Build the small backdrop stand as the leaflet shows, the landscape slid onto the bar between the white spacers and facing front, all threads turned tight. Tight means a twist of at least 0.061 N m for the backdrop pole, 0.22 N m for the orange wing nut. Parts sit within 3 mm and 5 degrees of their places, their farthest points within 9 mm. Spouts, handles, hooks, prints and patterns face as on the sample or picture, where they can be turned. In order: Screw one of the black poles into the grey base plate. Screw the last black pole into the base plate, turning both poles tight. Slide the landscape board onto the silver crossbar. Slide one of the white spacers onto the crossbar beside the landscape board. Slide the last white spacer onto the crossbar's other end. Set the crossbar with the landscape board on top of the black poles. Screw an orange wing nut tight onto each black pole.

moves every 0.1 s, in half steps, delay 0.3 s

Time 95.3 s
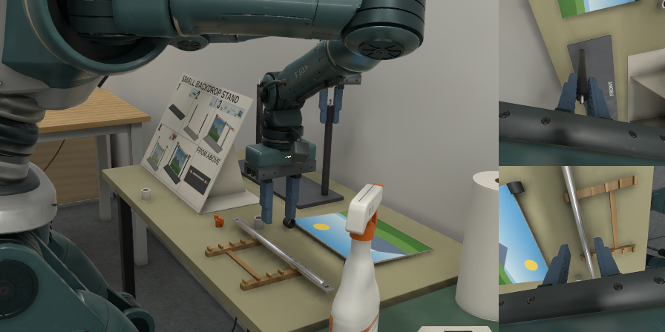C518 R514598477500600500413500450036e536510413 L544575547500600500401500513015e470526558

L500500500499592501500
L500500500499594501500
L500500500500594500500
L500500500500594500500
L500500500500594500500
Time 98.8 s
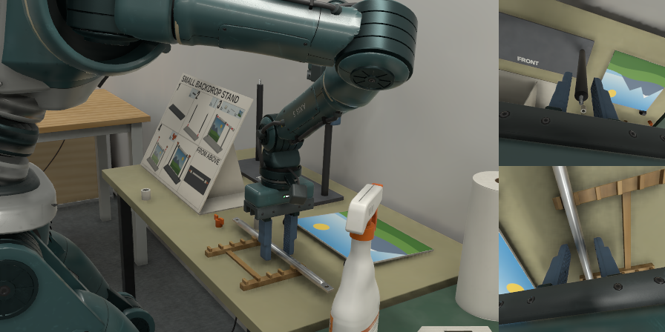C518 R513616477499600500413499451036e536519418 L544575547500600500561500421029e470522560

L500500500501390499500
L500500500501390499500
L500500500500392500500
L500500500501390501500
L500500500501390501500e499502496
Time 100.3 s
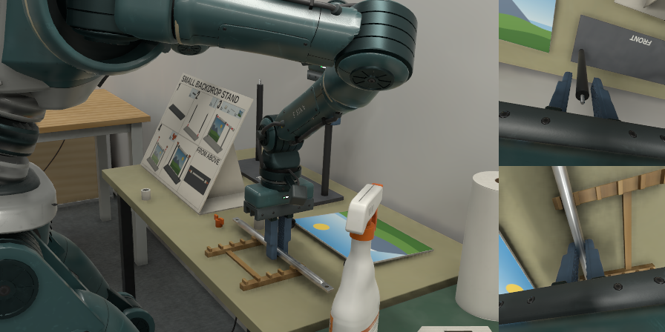C518 R513616477499600500413499451012e536519418 L544575547500600500440500580029e470528557

L500500500501390499500e500508497
L500500500501390499500
L500500500500392500500
L500500500500392500500
L500500500501390499500
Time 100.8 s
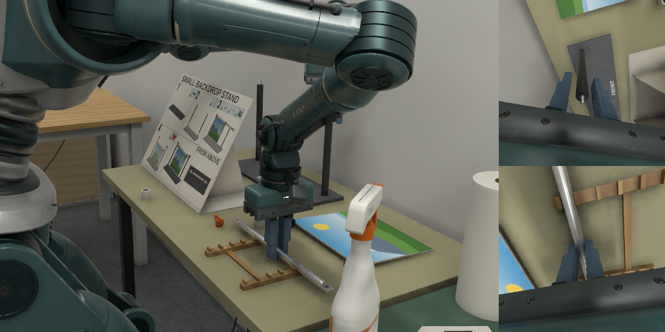C518 R513616477499600500413499450012e536519418 L544575547500600500401500488029e470531555

L500500500501400499500
L500500500500438500500
L500500500500476500500
hold
hold
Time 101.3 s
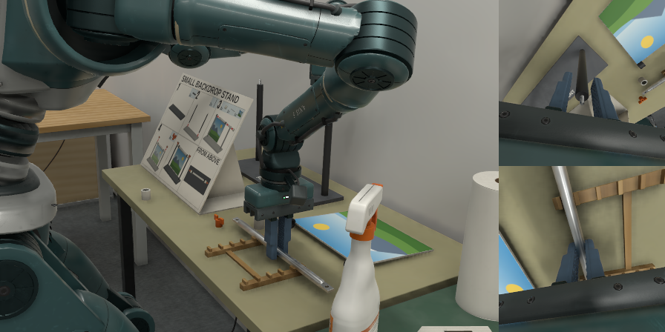C518 R513616477499600500413499451012e536520418 L544575547500600500453500412029e470534552

L500500500500502500479
hold
hold
hold
L500500500500506500500
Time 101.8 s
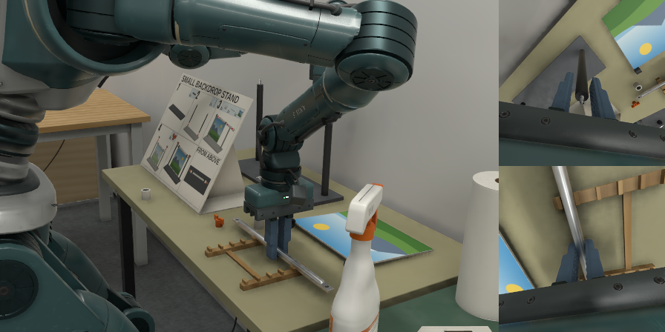C518 R513616477499600500413499451012e536520418 L544575547500600500457500410016e470534552

L500500500500540500500
L500500500500576500500
L500500500500590500500
L500500500500592500500
L500500503499594501500
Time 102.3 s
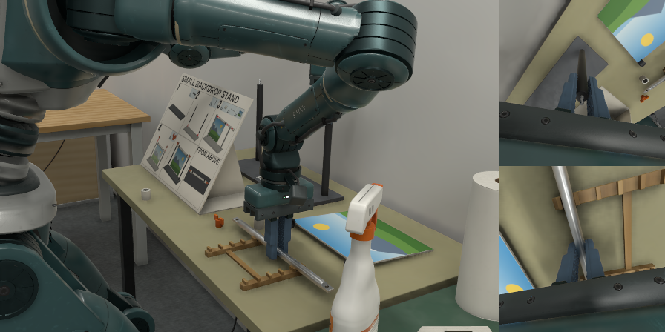C518 R513616477499600500413499451012e536520418 L544575547500600500432500426015e470534552

L501500501500594503500
L500500500501592501500
L499502501500594500500
L501500501500594500500
L501502501500592500500
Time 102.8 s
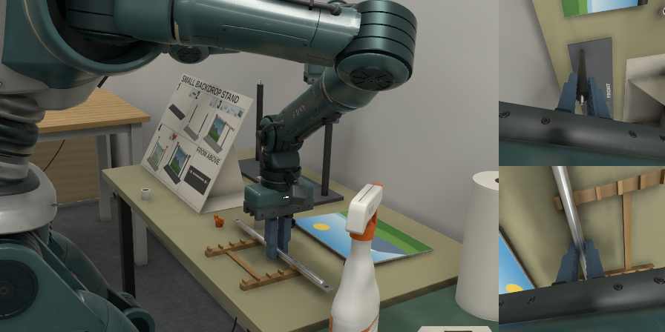C518 R513616477499600500413499451012e536520418 L544575547500600500400500506015e470532554

L501500501500592500500
L500500500499594501500
L500500500499594501500
L500500500499594501500
L500500500500594500500
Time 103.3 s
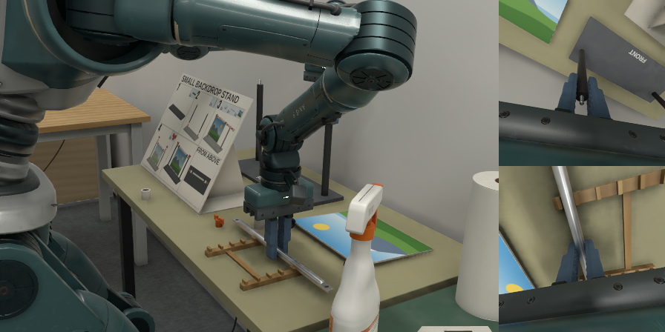C518 R513616477499600500413499451012e536520418 L544575547500600500435500576015e470531556

L500500500500594500500
L500502500500594500500
L500502500500594500500
L501502499501594501500
L501502499499592501500
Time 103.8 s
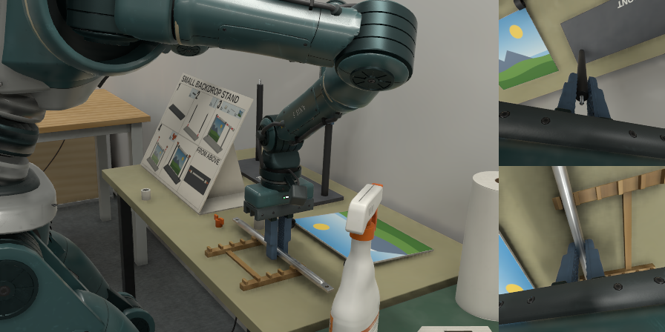C518 R513616477499600500413499451012e536520418 L544575547500600500519500598015e469529557

L500502500499594501500
L499502499499594501500
L499502499499594501500
L499502499499594501500
L499502499499594501500
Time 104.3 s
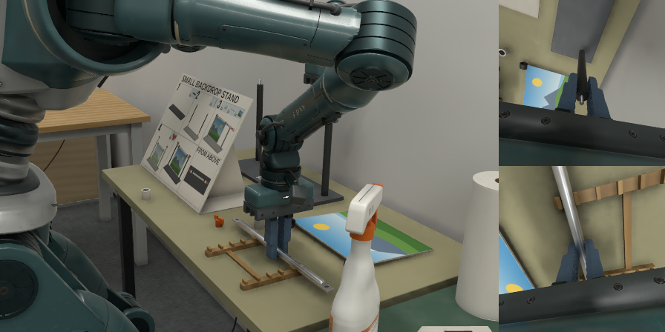C518 R513616477499600500413499451012e536520418 L544575547500600500588500547015e469527558

L499502499499592501500
L499502499501594501500
L499500499501594501500
L500500500501594501500
L500500500500592500500
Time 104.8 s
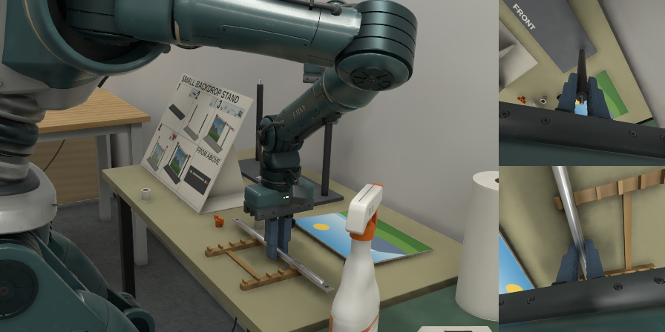C518 R513616477499600500413499451012e536520418 L544575547500600500592500461015e469525559

L500500500500594500500
L500500500499592501500
L500500500499562501500
hold
L497500500500504500500
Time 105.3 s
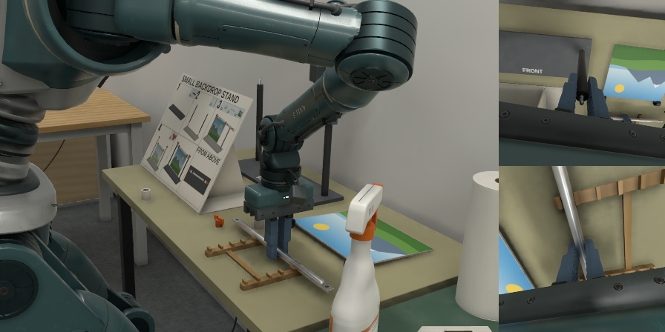C518 R513616477499600500413499451012e536520418 L544575547501600500528500404015e469524560

hold
hold
R496458499 L499500501500498503514
R490418496 L499500501500492503500
R480406489 L500500500501458501500
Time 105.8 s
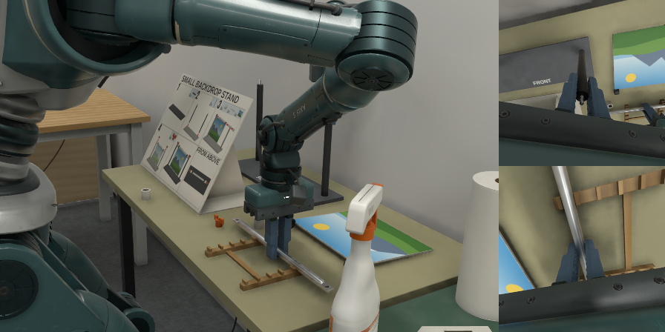C518 R513616477499600500413499451012e536519418 L544575547501600500508500400015e469524560

R470412482e499452473 L500500500501420499500
R466412480e497448475 L500500500501402499500e496506501
R467418482500500500500e494456477 L499500501500400500500
R480450489e496474487 L500500500500400500500
R494484497 L501500499501400501500
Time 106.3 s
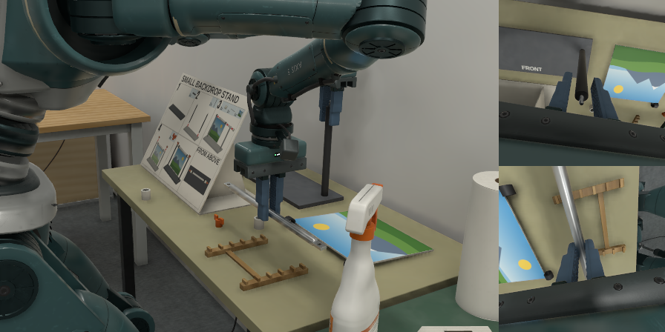C518 R508594474500600500413500450012e536509412 L544575547500600500548500412029e470524559

L501500499501402501500
L500500500501400499500
L500500500501400499500
L500500500501400501500
L500500500501400501500
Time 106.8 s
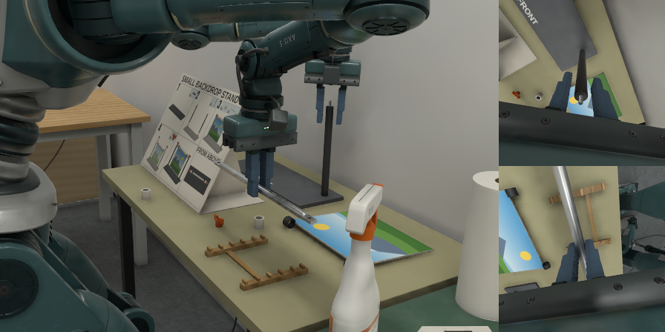C518 R505585472500600500413500450012e536503409 L544575547499600500599501488029e470526558

L500500500501400499500
L500500500501400499500e497506500
L500500500500400500500
L500500500500402500500
L499500499500400500500
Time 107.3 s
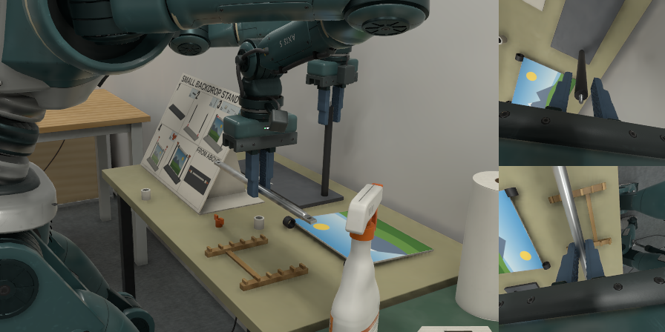C518 R505586472500600500413500450012e536503409 L544575547500600500560500580029e470529556

L500500500503400500500
R500500500 L500500500503400500500
L500500500500400500500
L500500500500400500500
L500500500501400499500e500506497
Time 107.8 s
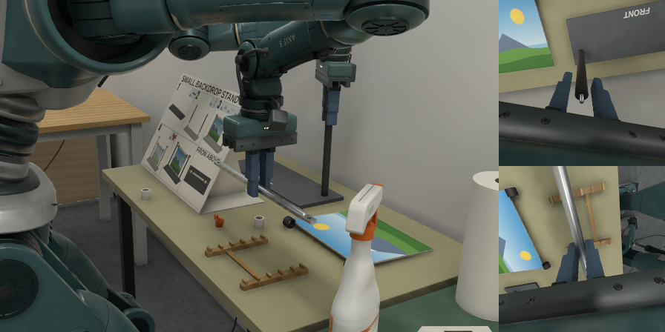C518 R505586472500600500413500450012e536503409 L544575547499600500480500598029e470530555

L500500500501408499500
L500500503500442500500
L500500500
hold
hold
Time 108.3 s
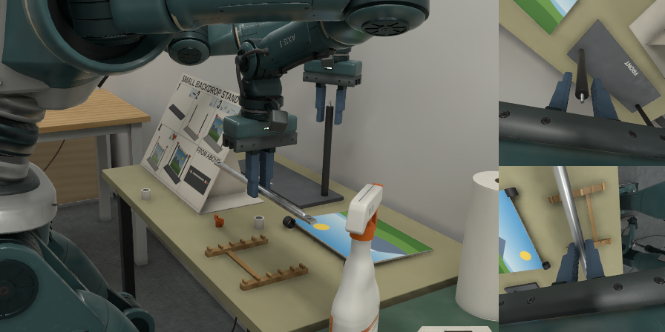C518 R505586472500600500413500450012e536503409 L544575547499600500410500543029e470533553

L500500500500500500479
hold
hold
hold
hold
hold
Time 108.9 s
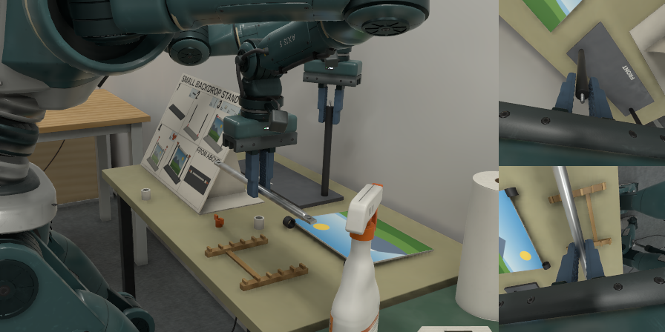C518 R505586472500600500413500450012e536503409 L544575547499600500409500542016e470533553

L500500500500524500500
L500500500500568500500
L500500500500598500500
L500500500500608500500
L500500500500610500500
L500500500499608501500
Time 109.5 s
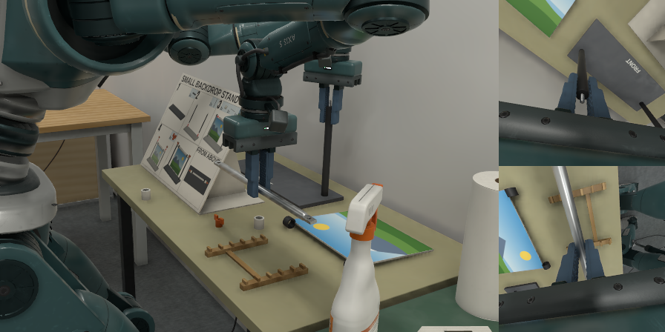C518 R505586472500600500413500450012e536503409 L544575547500600500429500570015e470532554

L499500501499608501500
L499500501500610500500
L499500501499610501500e499486510
L499500501499608501500
L499500501499608501500
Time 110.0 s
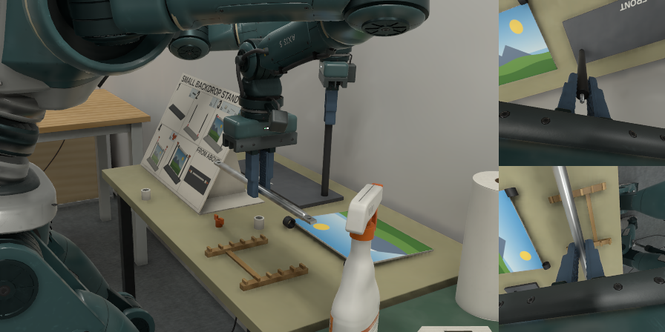C518 R505586472500600500413500450012e535503409 L544575547500600500514500599015e470530555

L499502501499610501500
L499502501499608501500
L500502503499608501500
L500502503499608501500
L500502503499610501500
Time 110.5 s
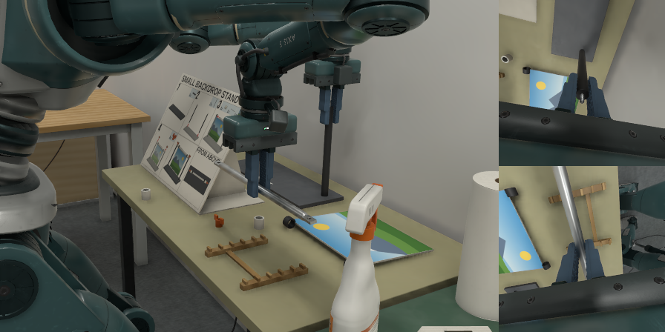C518 R505586472500600500413500450012e535503409 L544575547500600500593500538015e470528557

L501500499500468500500
hold
hold
hold
hold
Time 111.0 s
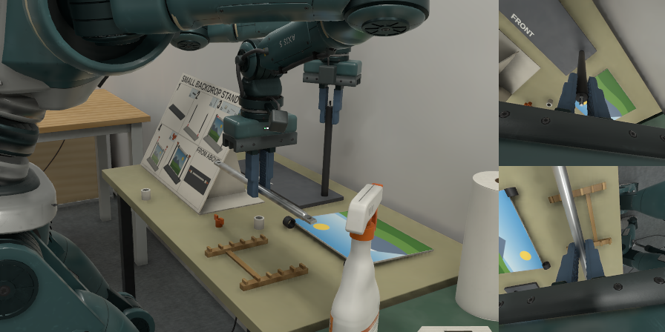C518 R505586472500600500413500450012e536503409 L544575548500600500596500472015e469527558

L500500497500538500500
L500500497500570500500
L500500497499554501500
L499500496
hold
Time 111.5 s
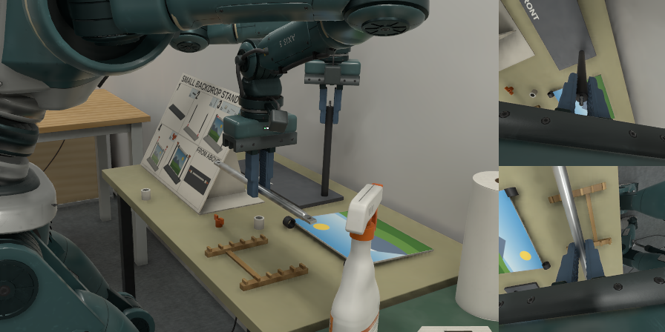C518 R505586472500600500413500450012e535503409 L544575548500600500598500481015e469527558

hold
L499500496501512501500
L499500496501522501500
L499500496499516501500
L499500496499506501500
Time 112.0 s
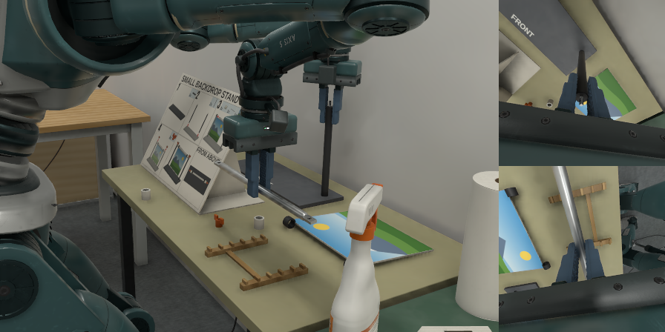C518 R505586472500600500413500450012e536503409 L544575548500600500591499458015e469526559

hold
hold
L500500500500500500500
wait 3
L500500500500500500515
hold
hold
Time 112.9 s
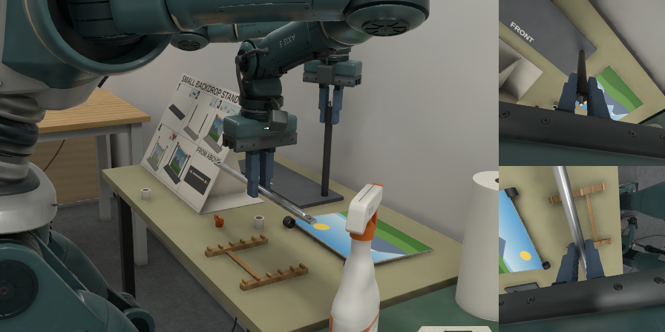C518 R505586472500600500413500450012e535503409 L544575547500600500586500450015e470526558

hold
hold
hold
R493500513 L499458499500502500500
R486500525 L496418496
R482498530 L480408489
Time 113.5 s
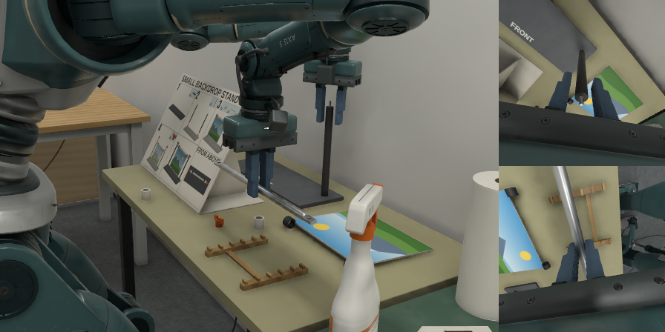C518 R505586472500600500413500450012e535503409 L544575547500600500586500450030e470526558

R483498531 L462422479
R484500530 L443436469e482480541
R483500528 L436450465e475472548
R483500528 L455474477e482480533
R484500527 L483494492500500503500
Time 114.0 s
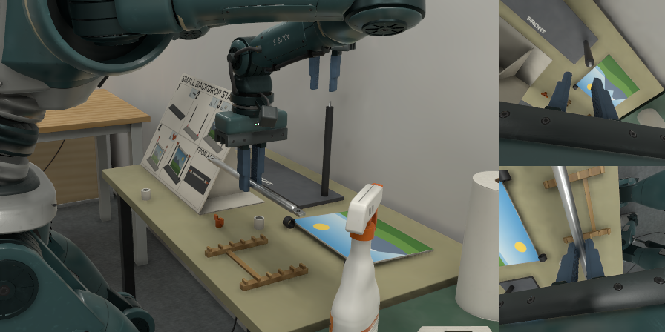C518 R501586480500600500413500450012e537504419 L536554543501600500586499449030e467520565

R492500517
hold
hold
hold
hold
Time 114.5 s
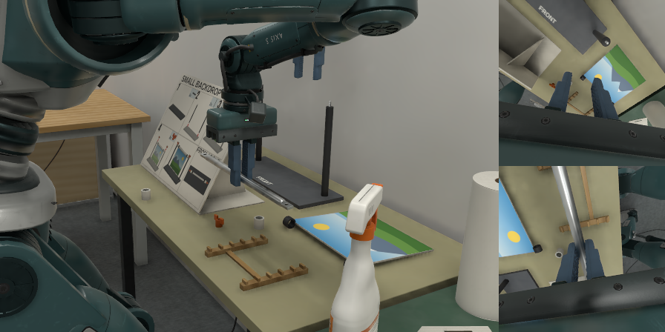C518 R497586485500600500413500450012e537505426 L531550540500600500586500449030e465517569

B495496500
B487489499
B478481499
B471475499
R499498499 B465471498
B462469498
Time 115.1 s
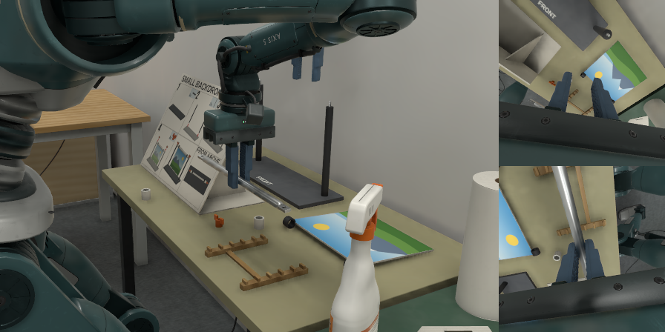C518 R496586481500600500413500451012e536505423 L529551535500600500586500449030e464517566

B463469498
B465471499
B470475499
B477480499
B485487499
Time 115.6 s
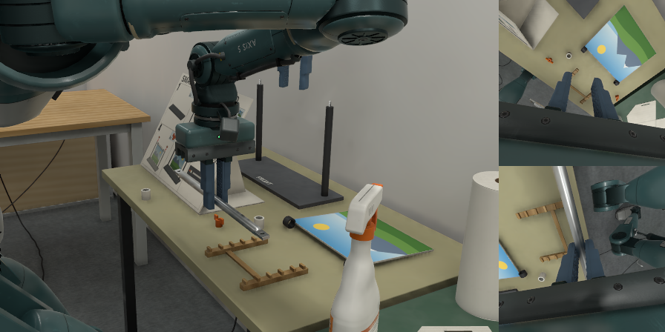C518 R487586456500600500413500451012e527505400 L521550510500600500586500448030e456517543

B494495499
hold
hold
hold
hold
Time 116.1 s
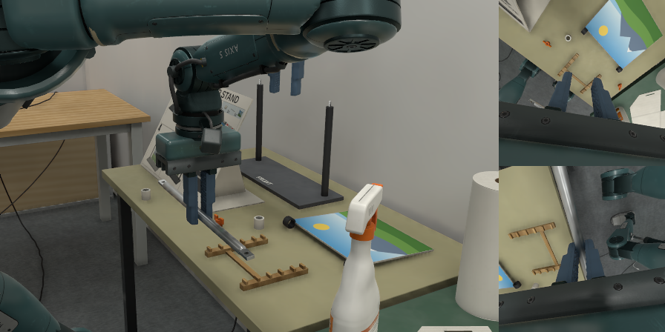C518 R483586445500600500413500451012e522505385 L517550499500600500585500448030e452517529

hold
L500500500
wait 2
R531502519500490500500 L479512505491518480510e458512551
R566506539500480500500 L456522508484536462500e412534593
R580506550500476500500 L442534511484544451500
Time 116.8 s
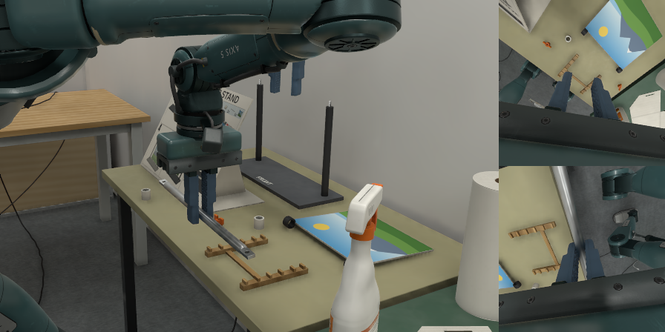C518 R483586445500600500413500451012e522505386 L517550499500600500585500448030e452517529

R587506551500474500500 L442544505488550444500
R590508551501472499500 L445552502492552439500
R591508553501470499500 L448556502498552436500
R590506554501470499500 L450558499503552433500
R591508553501472499500 L455558495508550429500
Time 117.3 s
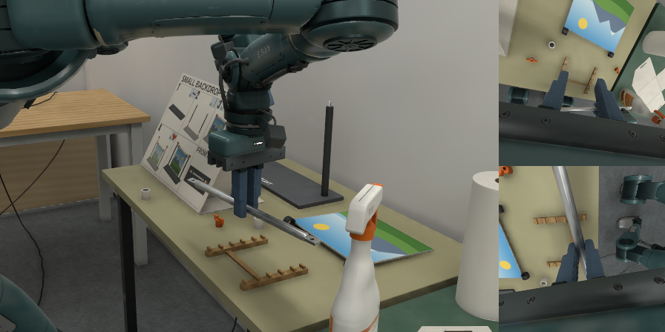C518 R502587456499600500424499435012e522505388 L505558501537591482553463424040e428528549

R567506537501480499500 L459554493510546429500
R527502515 L465550491512542431500
R504500501499498499500 L470542490512534439500
L480530495508522452500e483468512
R500500500500500500500 L490522499507514462500e519456521
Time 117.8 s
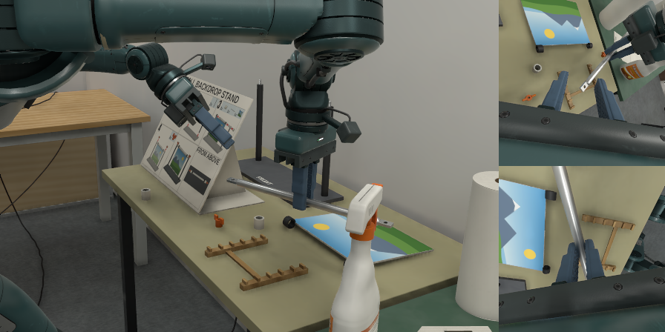C518 R523589469499600501441500419012e521509397 L492574500573556461485457411040e387539556

R500500500 L493518502507512467500e527464515
L489518500507512467500e521484507
L487524493506518453500e511526491
L487530490508520438500e507564476
L486524492506516450500e504558476
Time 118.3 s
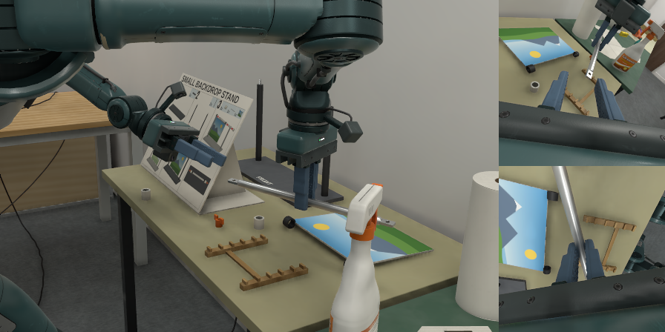C518 R523589469500600500441500419012e521509397 L486582500583524449453480414040e383531559

L493508496
L499500499
L501498499500500500500
hold
L520498483
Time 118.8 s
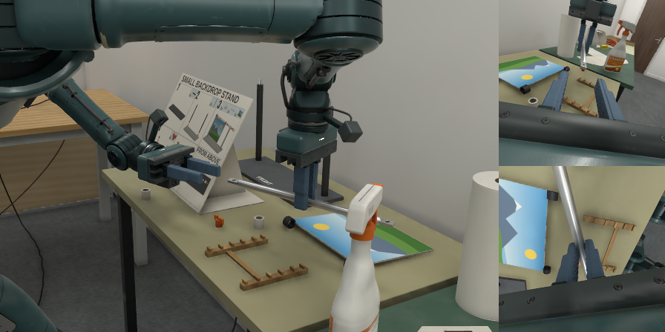C518 R523589469500600500441500419012e521509397 L483587498580500441441501420040e384541555

L545496460500502500500e525536483
L555498455e528546477
L546500464e525538477
L541500470e524532478
L541500470e525530477
L531500477e518524481
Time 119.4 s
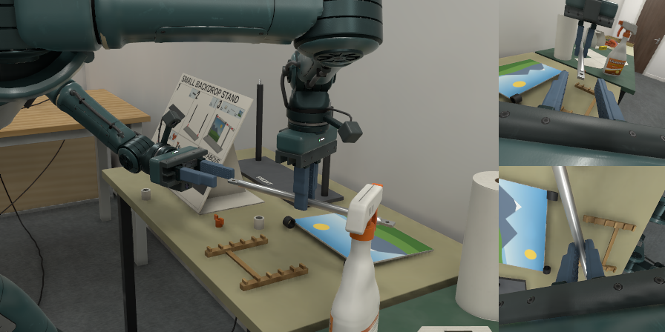C518 R523589469500600500441500419012e521509397 L493587490580500440440501420040e390549550

L515498490e507514490
L504502499
hold
hold
L500500500500500500460
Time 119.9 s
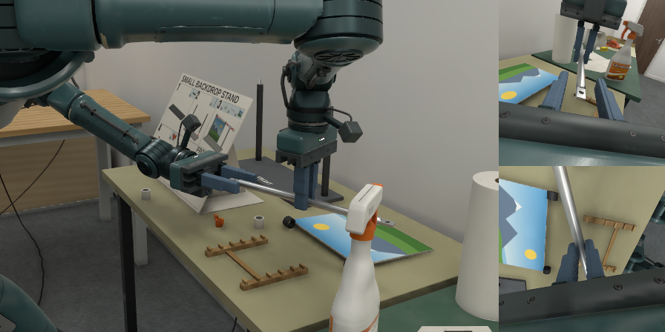C518 R523589469500600500441500419012e521509397 L500586485580500440440501420040e394554547

hold
hold
hold
hold
hold
hold
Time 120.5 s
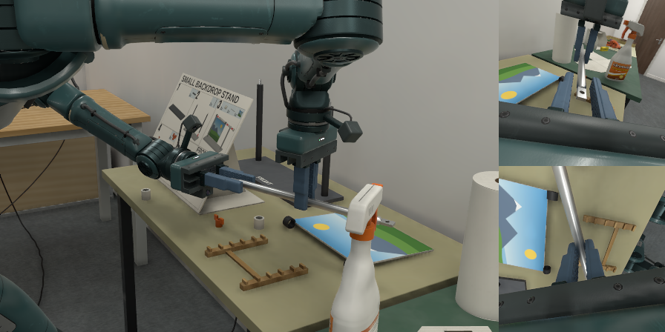C518 R523589469500600500441500419012e521509397 L500587485580500440440501420021e394555546

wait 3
R500500500500500500524
hold
hold
L500498500500500500500
hold
